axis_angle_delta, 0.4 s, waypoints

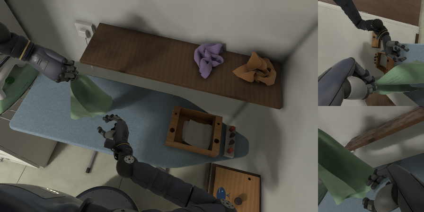R 401 -22 1055, 23 85 -47, 97 -26 0, 26, tips 15 26 124, 24 67 125, 6 67 125, -10 41 66, -21 39 60. L 471 70 1253, 53 -33 -78, 53 85 0, 0, tips 18 -45 124, 21 -54 127, 5 -40 121, -10 -43 56, -22 -42 51. Base. Camera 120 -253 1833, 47 5 -88, 22 -97 7

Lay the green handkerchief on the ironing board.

right position: 1.5 3.1 0.9; gripper: 2.6; thumb: 0.0 0.0 0.0; middle: 0.0 0.0 0.0; ring: 0.0 0.0 0.0; little: 0.0 0.0 0.0
left position: 0.0 0.0 0.0; thumb: 0.0 -2.2 -1.1; index: -0.2 1.8 -0.7; middle: 0.0 0.4 -0.2; ring: 0.0 0.0 0.0; little: 0.0 0.0 0.0
base: 0.0 0.0 0.0
